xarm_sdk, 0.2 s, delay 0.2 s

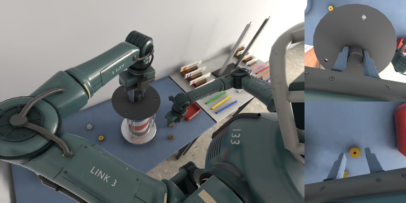R 381 -103 30, 1 0 -100, -1 -100 0, 44. L 434 117 339, 1 0 -100, 1 -100 0, 31. Base. Camera 122 315 766, 47 -43 -77, -56 -82 11
right.set_servo_cartesian([381.4, -102.9, 30.5, 179.8, -0.6, -0.4])
right.set_gripper_position(341)
left.set_servo_cartesian([434.0, 116.7, 339.3, 179.8, -0.7, 0.4])
left.set_gripper_position(241)
base.move(0.0, 0.0, 0.0)

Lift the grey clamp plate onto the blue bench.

right.set_servo_cartesian([380.0, -101.0, 119.8, 179.8, -0.5, -0.4])
right.set_gripper_position(678)
left.set_servo_cartesian([398.3, 206.6, 336.3, 180.0, -0.4, 0.3])
left.set_gripper_position(165)
